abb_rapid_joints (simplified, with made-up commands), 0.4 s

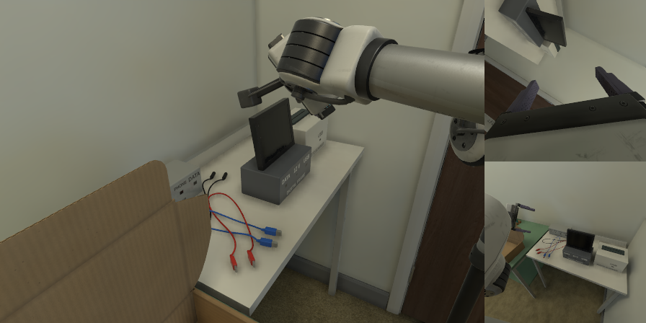R joints -106 104 71 136 7 49 120, 545 -26 378, 21 -91 -35, 65 -14 75, 110. Torso joints 627. Base. Camera 456 534 520, 30 -83 -46, -95 -31 -4
MoveAbsJ [-106.1,104.5,71.2,135.5,6.7,49.3,120.3], v10, fine, tool0;
g_MoveTo 110.0;
Set_torso [627.1];
Set_base [0.0,0.0,0.0];

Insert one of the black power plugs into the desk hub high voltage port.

MoveAbsJ [-103.7,101.4,79.0,140.5,-15.8,22.3,103.1], v200, fine, tool0;
Set_base [-0.2,-0.1,0.0];
